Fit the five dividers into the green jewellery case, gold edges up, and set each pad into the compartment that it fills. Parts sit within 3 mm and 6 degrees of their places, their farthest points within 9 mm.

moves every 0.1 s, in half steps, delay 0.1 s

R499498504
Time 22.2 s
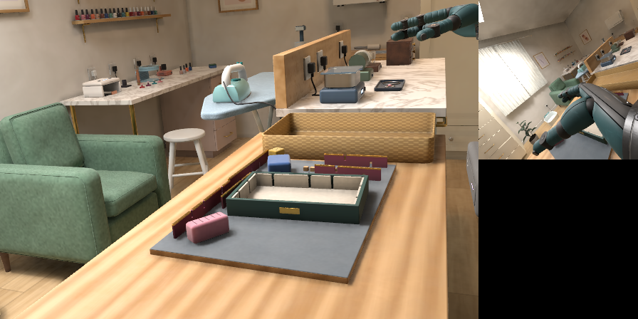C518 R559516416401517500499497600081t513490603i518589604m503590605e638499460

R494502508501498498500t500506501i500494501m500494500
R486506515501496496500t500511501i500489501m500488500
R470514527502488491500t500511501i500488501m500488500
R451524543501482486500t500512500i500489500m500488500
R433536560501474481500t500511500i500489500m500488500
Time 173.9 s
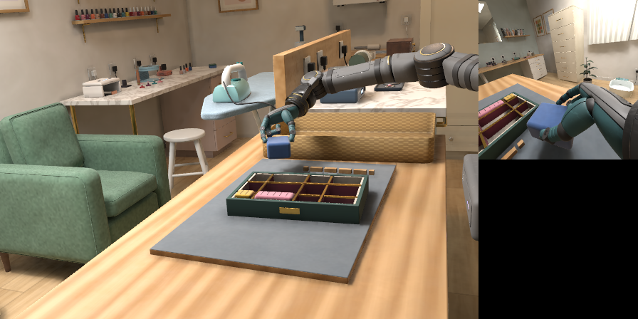C518 R520582540494559420400499507036t513506605i513570605m505538553e615544537

R500492480501520498500
R501488471501530498500
R503484462501540498500
R503484455500546497500
R505484454500550497500
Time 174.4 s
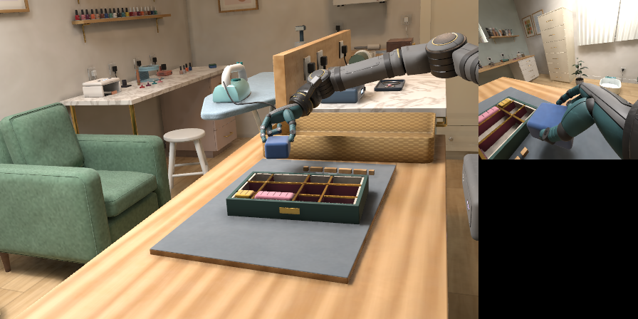C518 R520580536483560422402500522036t513506605i513570605m505538553e624538539

R504488451500550497500
R504490451501550498500
R503490450500548497500t502511499i500489499m500500499
R503492450500548497500
R500492450500548497500
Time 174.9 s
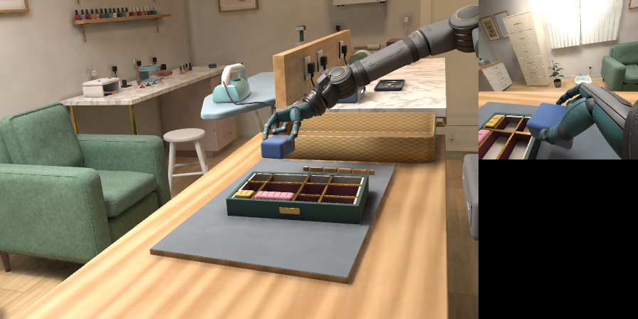C518 R520578527458560432416502554036t513506605i513570605m505538553e635523536

R501494451501550496500
R500496450501550496500
R500498450501550496500
R500500450500550497500
R501498451500550497500t499511500
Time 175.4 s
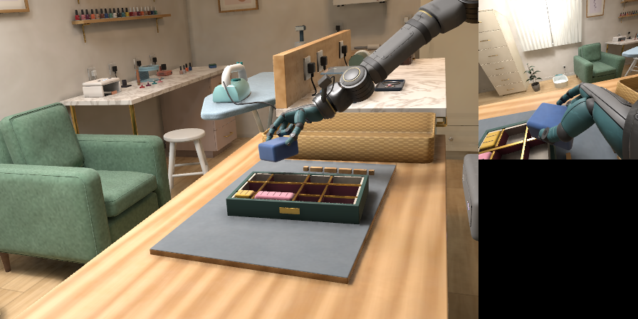C518 R519577517439561450439504579036t514506604i512570605m505538552e631506524

R501500451500550497500
R500500450500550497500
R499502452500548497500
R499504452500550497500
R499506452500550497500
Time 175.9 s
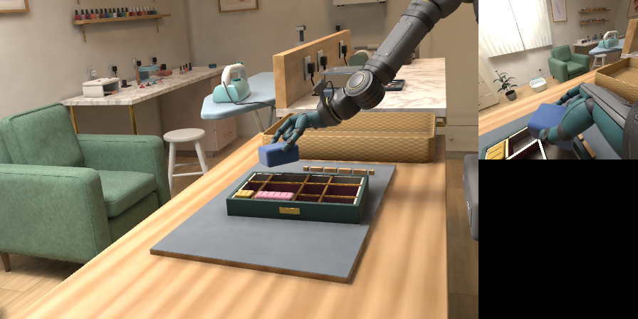C518 R519577507426562474470505595036t513505604i512570605m505538552e620497508

R498510449498550496500
R498510449497550498500
R498512449497550498500
R497512450497548498500
R497514453497546498500
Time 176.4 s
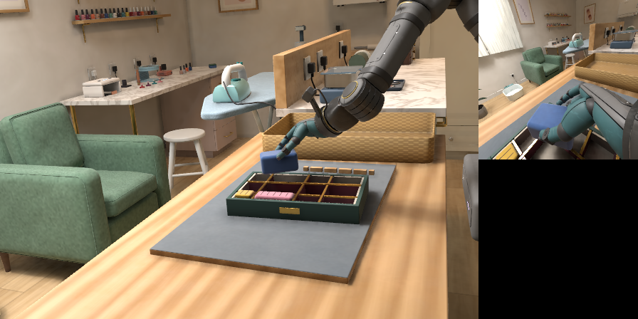C518 R518578498422563500505507600036t513505605i512570605m505538552e608499502

R499512457498542499500
R499510467498534499500
R501506476498524499500
R500504487
R501502496500506500500
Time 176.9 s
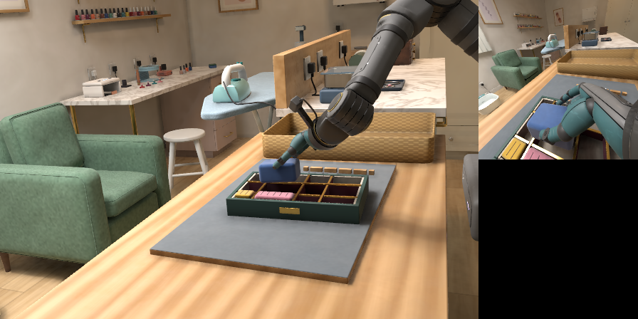C518 R518581490426564520532508594036t513505605i512570605m505538552e596507497

hold
hold
hold
R499506502
R500512503
R500518503500502500500
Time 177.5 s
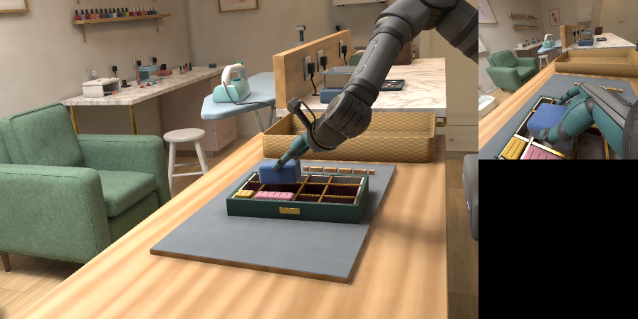C518 R518581490427564522535508594036t513505605i512570605m505538552e595508496

R500518503
R499514502502502501500
R498512503506500502500
R499512502510500503500
R501516498515500504500
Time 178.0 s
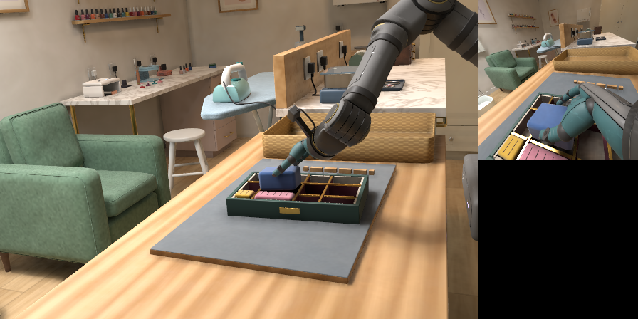C518 R518585490427564523535507593036t513505605i512570605m505538552e592510496

R504522495515500504500
R502526497e478526493
R501526498506500502500
R500524500
R500516500502500501500
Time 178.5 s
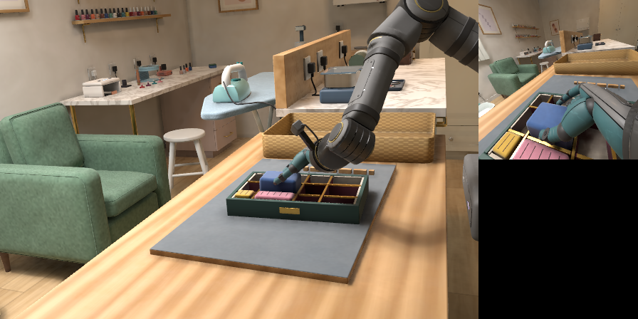C518 R519589489425560528535500594036t513505605i512570605m505538552e589514494

hold
hold
hold
R499500502
hold
Rt500506500i501495500
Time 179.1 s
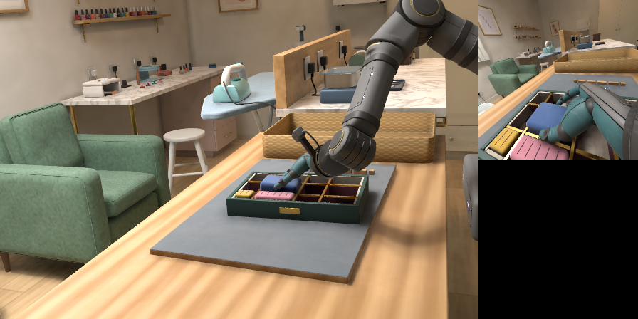C518 R519591489425560529535499594037t513505604i513571605m505538552e587515494

R499502502t501500500i500499500
Rt500499500i500501500
R499500502t500498500i500501500
R499492502t500498500i500502500
R499482502t500497500i500503500
R500474500t500497500i500504500
R500472497t500499500i500504500m500499503
R495478486497500500500m500499505
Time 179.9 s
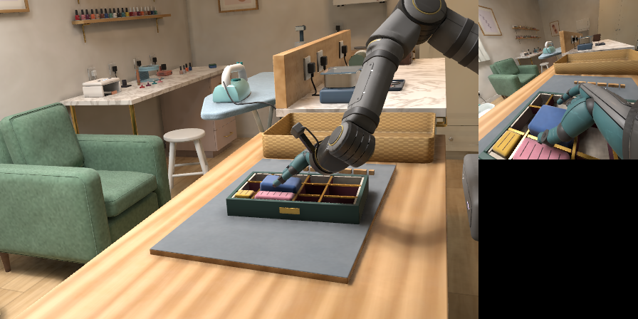C518 R518588489425560529535499594043t513501604i512575605m505538552e588514494

R487486473493500502500t500501500
R483494462490500503500m500500505
R482498457489500504500m500500505
R485500464491500506500m500500505
R491504476
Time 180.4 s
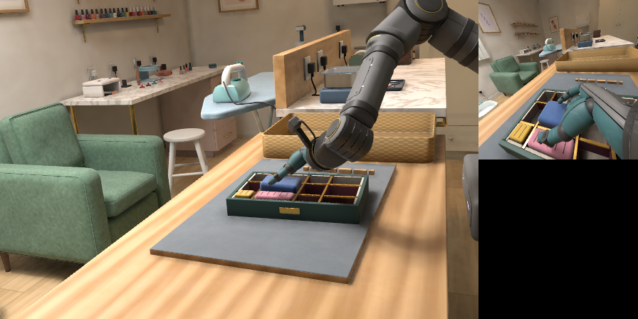C518 R516586483424560526535505593043t513501604i512577605m505536560e588514492

R496512489
R498518496
R500522500
R500522500
R500518503498500499500
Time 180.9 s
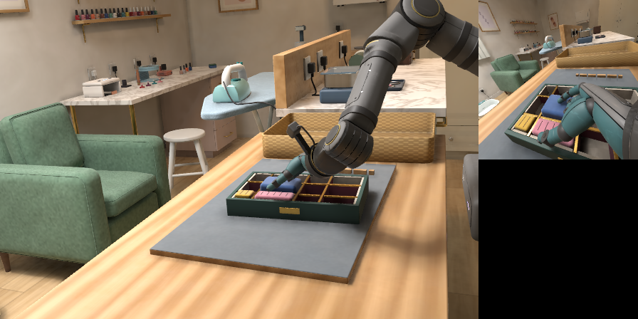C518 R515589480423559525535507593043t513502604i513577605m505536562e586516490

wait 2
R499506502
Ri497500500
hold
R498502503
R498492503i496499500
R500476503
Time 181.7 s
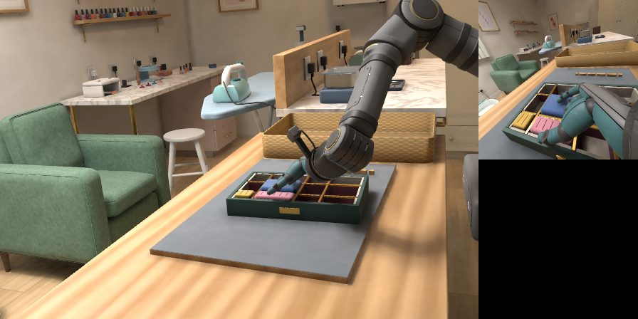C518 R515590480423559525535506593043t513502604i514577605m505536562e585517490

R513452502e523470512
R532428501i499500500
R557414500i502501500
R577410497
R592412496
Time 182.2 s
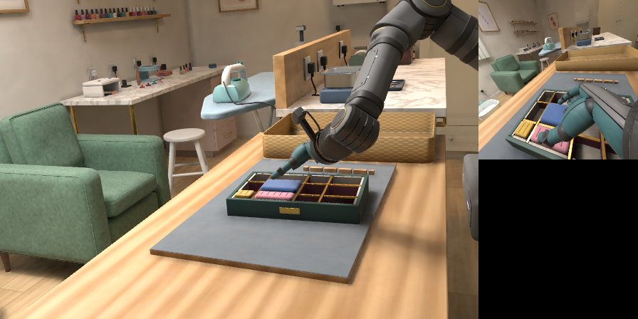C518 R519580480423559524535507593042t513502604i511576605m505536562e591510492

R594416497
R580432497
R558450498e566456492
R533472499
hold
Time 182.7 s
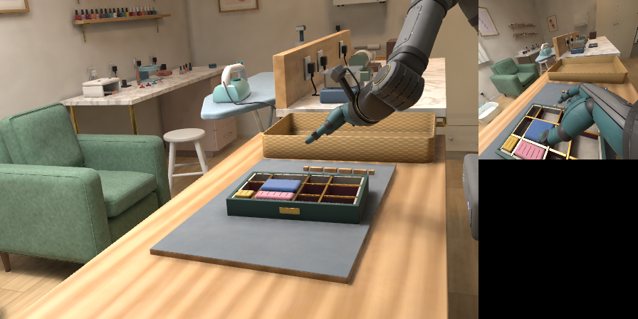C518 R536565479423559524535507593043t513502604i513577605m505536562e608495491

hold
hold
hold
hold
hold
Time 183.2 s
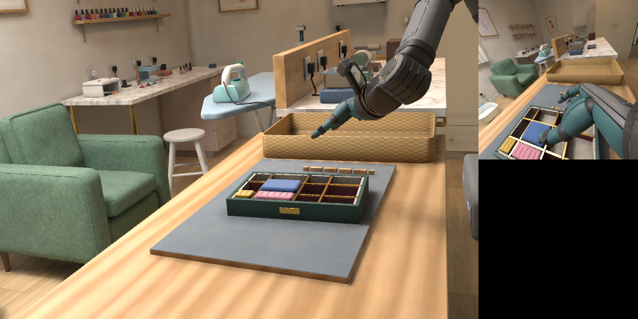C518 R538563479423559524535507593043t513502604i513577605m505536562e610494491

hold
hold
hold
hold
hold
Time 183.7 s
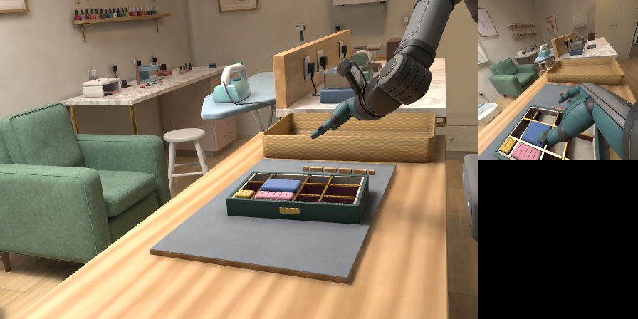C518 R537563479423559525535507593043t513502604i513577605m505536562e610494491

done
